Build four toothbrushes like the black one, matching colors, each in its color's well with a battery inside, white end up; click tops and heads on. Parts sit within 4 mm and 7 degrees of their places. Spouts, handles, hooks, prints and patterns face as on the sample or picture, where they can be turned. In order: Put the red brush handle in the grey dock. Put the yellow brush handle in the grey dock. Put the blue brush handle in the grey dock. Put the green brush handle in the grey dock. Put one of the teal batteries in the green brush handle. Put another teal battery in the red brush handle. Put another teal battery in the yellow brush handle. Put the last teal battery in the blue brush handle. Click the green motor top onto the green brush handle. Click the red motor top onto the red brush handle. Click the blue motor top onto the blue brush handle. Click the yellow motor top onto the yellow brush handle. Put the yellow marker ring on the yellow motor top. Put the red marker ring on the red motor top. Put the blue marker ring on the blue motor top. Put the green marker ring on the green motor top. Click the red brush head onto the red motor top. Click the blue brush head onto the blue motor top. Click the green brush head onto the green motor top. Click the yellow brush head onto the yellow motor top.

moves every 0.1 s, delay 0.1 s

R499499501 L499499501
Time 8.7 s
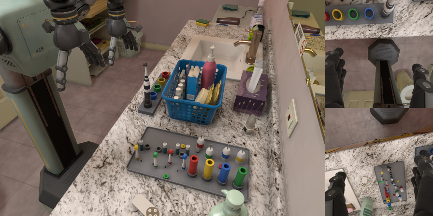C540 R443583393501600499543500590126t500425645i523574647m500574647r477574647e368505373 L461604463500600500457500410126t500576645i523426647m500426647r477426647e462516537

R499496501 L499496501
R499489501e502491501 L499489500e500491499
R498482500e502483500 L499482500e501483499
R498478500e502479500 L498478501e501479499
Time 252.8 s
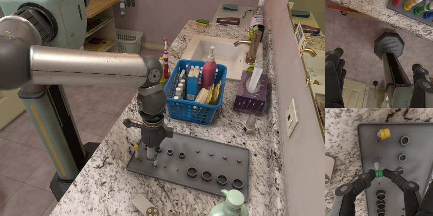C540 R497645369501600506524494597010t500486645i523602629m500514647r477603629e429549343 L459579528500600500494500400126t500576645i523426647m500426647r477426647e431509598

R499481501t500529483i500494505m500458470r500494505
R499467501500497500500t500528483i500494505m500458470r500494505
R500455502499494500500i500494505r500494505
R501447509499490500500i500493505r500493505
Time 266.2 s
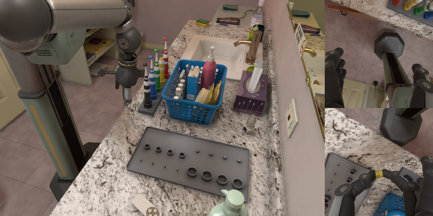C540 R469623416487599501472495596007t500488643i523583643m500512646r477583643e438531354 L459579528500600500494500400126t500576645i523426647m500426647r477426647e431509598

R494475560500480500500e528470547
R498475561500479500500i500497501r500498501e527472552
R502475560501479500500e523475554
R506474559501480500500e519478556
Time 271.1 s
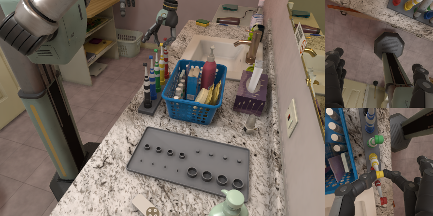C540 R501606493479597490407483532006t500489643i523578645m500513646r477579645e462515444 L460579528500600500494500400126t500576645i523426647m500426647r477426647e431509598

R498496498
hold
hold
hold
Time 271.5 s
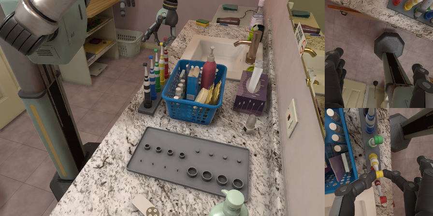C540 R501606493480597490407484532007t500488643i523578645m500513646r477579645e461514444 L459579528500600500494500400126t500576645i523426647m500426647r477426647e430509598

R498501499t500514493m500475488
R498502499t500501500m500499500
R498502499t500499500m500501500
hold
Rt500499499m500499499
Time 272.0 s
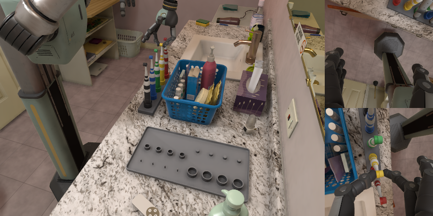C540 R501606493480597490407484532010t500487643i523578645m500515647r477579645e461515444 L459579528500600500494500400126t500576645i523426647m500426647r477426647e430509598

Rm500499499
Rt500495500i500502499m500504499r500502499
Rt500492501i500513493m500506500r500512493
R499499499t500491502i500517490r500517490
R499497499t500495501i500517489m500502500r500516489
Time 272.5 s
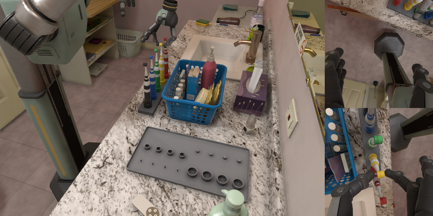C540 R501606493480597490407484532020t500482643i523585642m500519646r477585642e462515444 L459579528500600500494500400126t500576645i523426647m500426647r477426647e431509598

R499490499t500498501i500511492r500511491
R498482499i500508493r500508493
R495473500i500505495
R489466503r500503498
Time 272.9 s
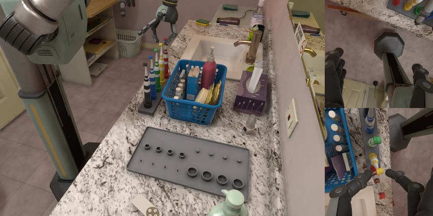C540 R501601493480597490407484532025t500478645i523599632m500520646r477600631e460513444 L460579528500600500494500400126t500576645i523426647m500426647r477426647e430509598

R478467509r500502499
R468472514i500502499
R464477515
R465480514
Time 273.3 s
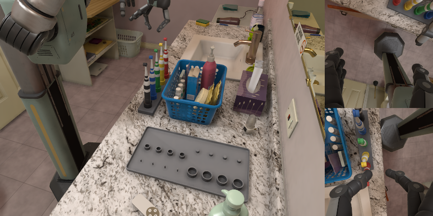C540 R491588498480597490407484532024t500478645i523603629m500520646r477603629e453506445 L459579528500600500494500400126t500576645i523426647m500426647r477426647e430509598

R473486511
R481490507
R490495503
hold
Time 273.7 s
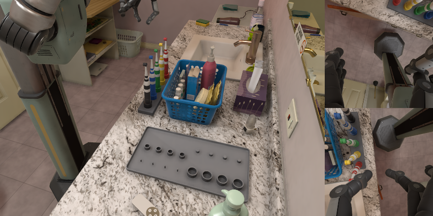C540 R480583502480597490407484532024t500478645i523603629m500520646r477603629e449502445 L459579528500600500494500400126t500576645i523426647m500426647r477426647e431509598

hold
hold
hold
R498499499
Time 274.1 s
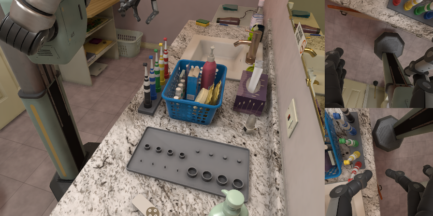C540 R480583502480597490407484532024t500478645i523603629m500520646r477603629e448502445 L459579528500600500494500400126t500576645i523426647m500426647r477426647e431509598

hold
hold
hold
hold
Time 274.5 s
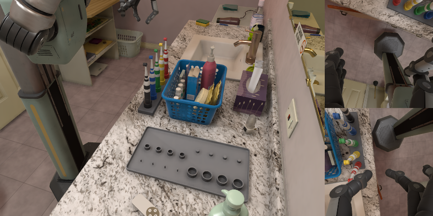C540 R480583502480597490407484532024t500478645i523603629m500520646r477603629e448502445 L459579528500600500494500400126t500576645i523426647m500426647r477426647e431509598

hold
hold
hold
hold
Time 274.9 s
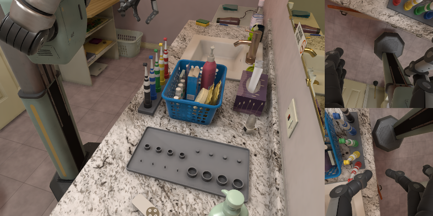C540 R480583502480597490407484532024t500478645i523603629m500520646r477603629e448502445 L459579528500600500494500400126t500576645i523426647m500426647r477426647e431509598

done
